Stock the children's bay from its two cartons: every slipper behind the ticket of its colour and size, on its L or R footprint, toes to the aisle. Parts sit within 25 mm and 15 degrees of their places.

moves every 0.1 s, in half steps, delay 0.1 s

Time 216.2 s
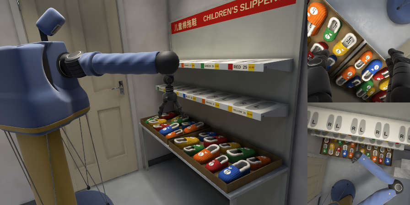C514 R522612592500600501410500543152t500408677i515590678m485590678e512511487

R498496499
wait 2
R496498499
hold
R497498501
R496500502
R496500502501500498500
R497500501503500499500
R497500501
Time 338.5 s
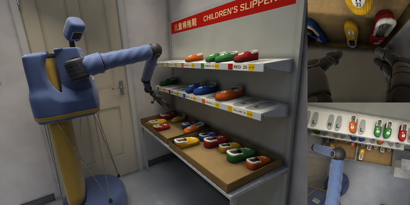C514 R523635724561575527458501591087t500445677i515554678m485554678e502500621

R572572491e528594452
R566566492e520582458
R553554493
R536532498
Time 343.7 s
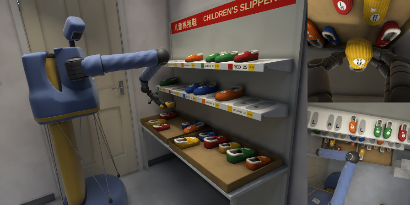C514 R509621700561574529458499591063t500457676i515543678m485542678e511503597

R437418454e491432506
R445408460e490426500
R456402462e488422492
R468398466e487418484
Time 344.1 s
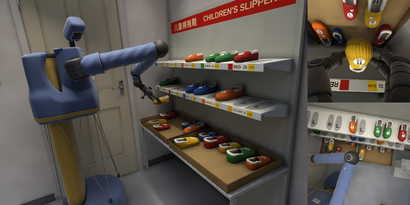C514 R497603690561574529458499591063t500457676i515543678m485542678e509486596

R478394472e488418472
R488388479e486412461
R497386483e481410453
R503386485e481418446
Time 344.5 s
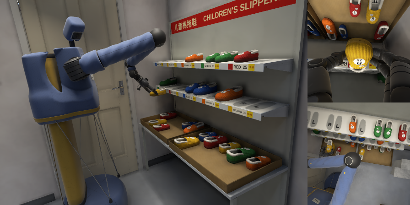C514 R493581684561574529458499591063t500457676i515543678m485542678e505467589

R504386488e480422440
R504386488e480428438
R504386488e475430437
R506386487e474434436
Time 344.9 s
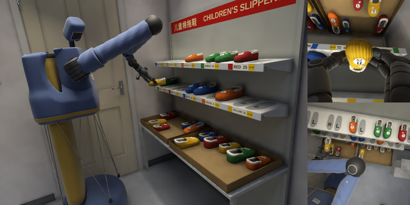C514 R494557681561574528458500591063t500457676i515543678m485542678e500450577

R506386487e474438436
R505388489e473444437
R505388489e470446438
R505388489e469450440
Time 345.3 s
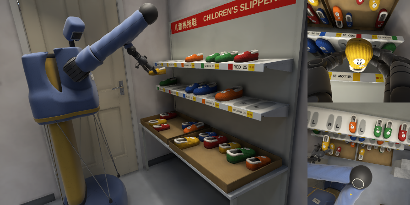C514 R496533677561574528458500591063t500457676i515543678m485542678e493436564

R510388490e465450442
R524408500e456444451
R544430513e448436462
R569464530e451442486
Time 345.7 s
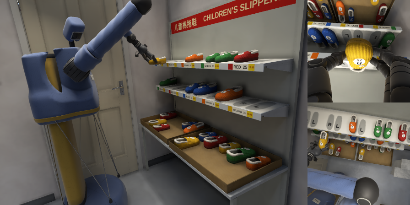C514 R500512676561574528458500591063t500457676i515543678m485542678e482423555

R588488541e473468503
R598502548e506506516
R600508549e529530522
R599512546e535538527
